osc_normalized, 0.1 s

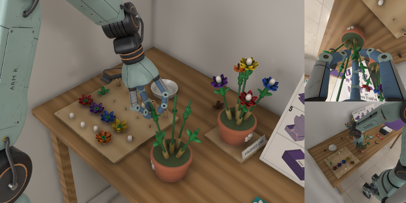R 399 1 975, 9 -35 -93, 99 14 4, 26, tips 0 -21 146, 19 10 146, -18 11 146. Base. Camera -164 -546 1658, 55 54 -64, 71 -71 2

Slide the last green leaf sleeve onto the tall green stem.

[-0.007, 0.019, 0.050, 0.000, 0.000, 0.000, 0.63, 0.000, 0.000, 0.000, 0.000, 0.000, 0.000, 0.000, 0.000, 0.000, 0.000, 0.000, 0.000]
